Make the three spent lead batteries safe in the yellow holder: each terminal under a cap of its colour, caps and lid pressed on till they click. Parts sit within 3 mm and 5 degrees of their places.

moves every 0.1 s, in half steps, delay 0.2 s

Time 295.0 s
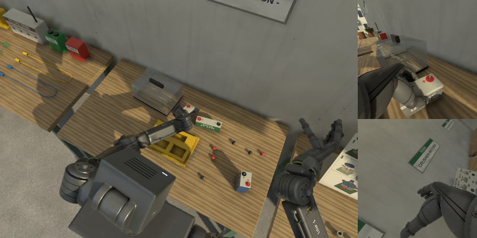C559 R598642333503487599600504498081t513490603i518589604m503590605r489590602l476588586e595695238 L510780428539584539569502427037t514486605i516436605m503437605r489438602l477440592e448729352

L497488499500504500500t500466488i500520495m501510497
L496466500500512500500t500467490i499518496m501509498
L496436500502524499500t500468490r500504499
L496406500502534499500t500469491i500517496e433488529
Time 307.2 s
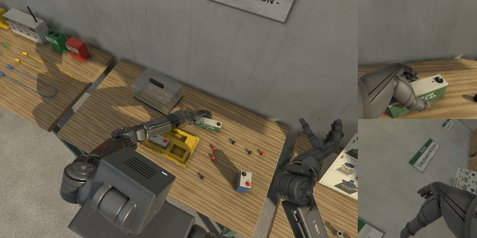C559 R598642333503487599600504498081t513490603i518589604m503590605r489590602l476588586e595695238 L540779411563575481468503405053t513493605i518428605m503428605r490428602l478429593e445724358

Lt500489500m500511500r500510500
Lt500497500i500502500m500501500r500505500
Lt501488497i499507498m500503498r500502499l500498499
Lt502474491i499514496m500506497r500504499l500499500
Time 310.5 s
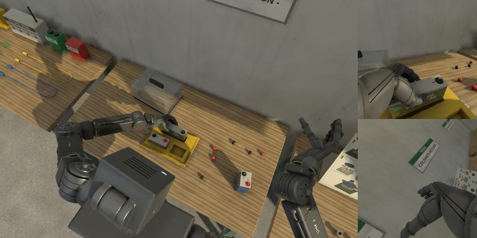C559 R597642333503487599600504498081t513490603i518589604m503590605r489590602l476588586e595695238 L495768397559575470451504413028t512482605i518441606m503441606r489441602l477426592e393714357

hold
hold
hold
L501494497
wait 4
L498496497
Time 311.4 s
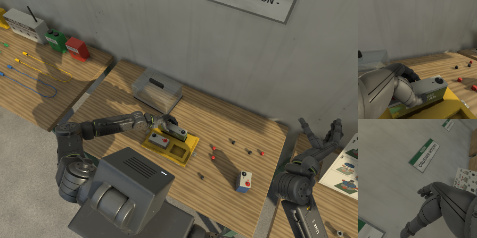C559 R597642333503487599600504498081t513490603i518589604m503590605r489590602l476588586e595695238 L495768396559575470451504413028t512482605i518441606m503441606r489441602l477426592e394714357

L498498497499500498500
L500502496496498498500
L498504497
L498508497
L498508497
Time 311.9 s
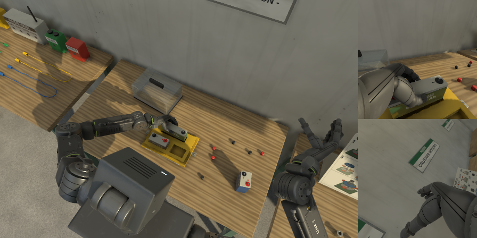C559 R597642333503487599600504498081t513490603i518589604m503590605r489590602l476588586e595695238 L495769396560574470451504413028t512482605i518441606m503441606r489441602l477426592e394714357

L498508497
L499508498
L499508498
L499510498
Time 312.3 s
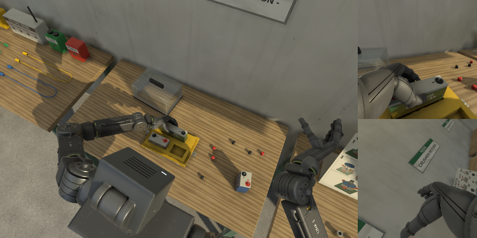C559 R597642333503487599600504498081t513490603i518589604m503590605r489590602l476588586e595695238 L495771396560574469452503412028t512482605i518441606m503441606r489441602l477426592e394715357

L499508498
L499508498
L499508498
L496508498
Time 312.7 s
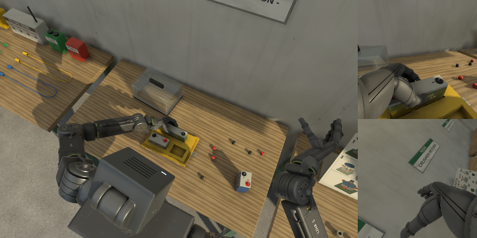C559 R597642333503487599600504498081t513490603i518589604m503590605r489590602l476588586e595695238 L495773396560574469452503412028t512482605i518441606m503441606r489441602l477426592e395716357

L496508498
L498508497
L499506498t505470489i499517495r501505499
hold
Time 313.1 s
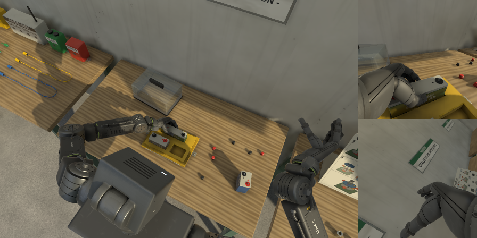C559 R597642333503487599600504498081t513490603i518589604m503590605r489590602l476588586e595695238 L495775396560574469452503412028t512482605i518441606m503441606r489441602l477426592e396716357

hold
hold
L499500498
hold
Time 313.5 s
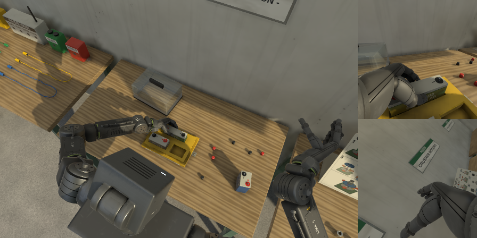C559 R597641333503487599600504498081t513490603i518589604m503590605r489590602l476588586e595695238 L495776396560574469452503413028t513482605i517441606m503441605r490442602l477426592e396716357

L499502498t502476493i500513496m501506498r500503499
L499504498t500492498i500504499m500502499r500501500
L499506498500500500500t500501500i500499500m500499500r500499500
Lt500501500i500499500l500499500
Lt500501500i500498500m500498500r500498500l500498499
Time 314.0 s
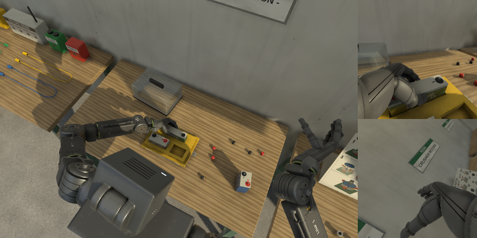C559 R597642333503487599600504498081t513490603i518589604m503590605r489590602l476588586e595695238 L495776396560574470452503413029t514483605i518441606m503441605r490442602l477426592e396716357

Lt500501500i500498500m500497500r500497500l500497499
Lt500504500i500495500m500494500r500494500l500494498
Lt499508500i500492500m500491500r500491500l500492497
Lt499506500m500494500l499493497
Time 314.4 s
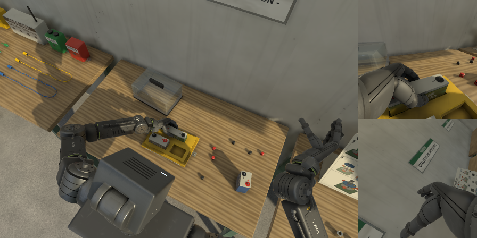C559 R598642333503487599600504498081t513490603i518589604m503590605r489590602l476588586e595695238 L495777396560574469452503413034t514485605i518439606m503439605r490440602l477426592e396717357

Lt499502500
Ll500499500
Ll500501501
Ll500502501
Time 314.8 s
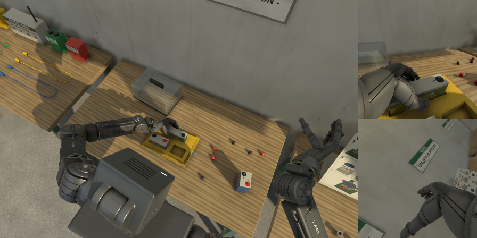C559 R597642333503487599600504498081t513490603i518589604m503590605r489590602l476588586e595695238 L495777396560574469452503413048t513491605i518431606m503431605r490431602l477418589e396717357

Ll500503501
Ll500503501
Ll500503501
Ll500504501
L497486499l500504501
L496466500l500504501
L491450501l500503500
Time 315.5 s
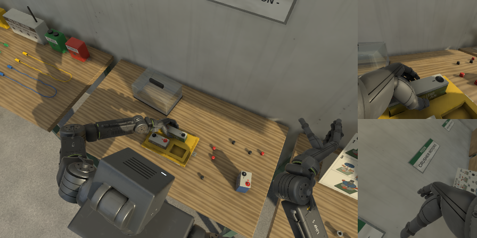C559 R597642333503487599600504498081t513490603i518589604m503590605r489590602l476588586e595695238 L495777396560574469452503413047t513491605i518431606m503431605r490431602l477425591e396717357

L491446501
L491456501l500501500
hold
hold
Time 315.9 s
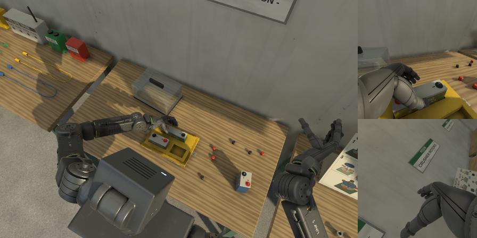C559 R597642333503487599600504498081t513490603i518589604m503590605r489590602l476588586e595695238 L494770397560574470452503413047t513491605i518431606m503431605r490431602l477429591e394714357

hold
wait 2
Li500499500
Lt500504500i499494500m500510496r500505499l500501500
Lt500511500i497487500m501525483r500520491l502515499
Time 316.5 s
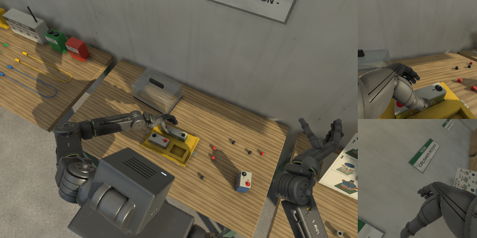C559 R597642333503487599600504498081t513490603i518589604m503590605r489590602l476588586e595695238 L494767397560574469452503413047t513491605i518431606m503431605r490431602l477429592e393713357

Lt500517499i496484499m502529468r501534471l505533487
Lt500515498i496487498m502520467r502528459l505535469
Lt500509498l503520464
Lm500502491l500505475
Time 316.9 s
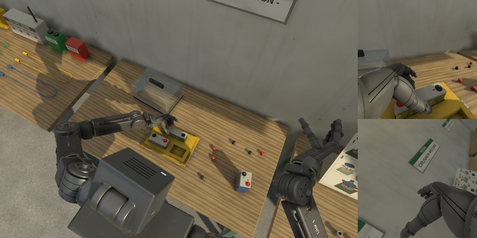C559 R597642333503487599600504498081t513490603i518589604m503590605r489590602l476588586e595695238 L494768397560574469452503413055t512504605i514415605m504460580r491461582l481455585e393713357

Lm500501495l500500490
Lm500500496r500499496l501500495
L499498498l501500497
L505490490t500489501i500505501
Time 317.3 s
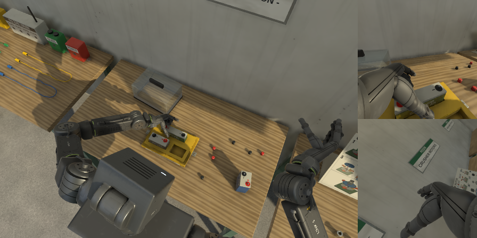C559 R597642333503487599600504498081t513490603i518589604m503590605r489590602l476588586e595695238 L494768397560574469452503413060t512510603i513411604m505464564r492467559l482467553e393713357

L513476475500502500500t500484501i500511501l500500499
L527472447500504500500t500484501i500512501
L544478417497506499500t500487500i500510499
L559492393497508499500t500487500i500510499
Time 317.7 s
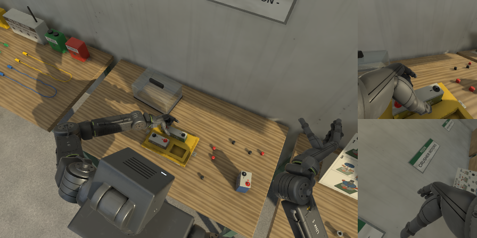C559 R597642333503487599600504498081t513490603i518589604m503590605r489590602l476588586e595695238 L495766395560574469451503413043t512498604i513420606m505464563r492466556l482467550e392713357

L566504381497508499500t500494500i500512500
L569512377497508499500t500497500i500508500
L569518377497508499500t500498500i500505500
L569522377497508499500i500504500
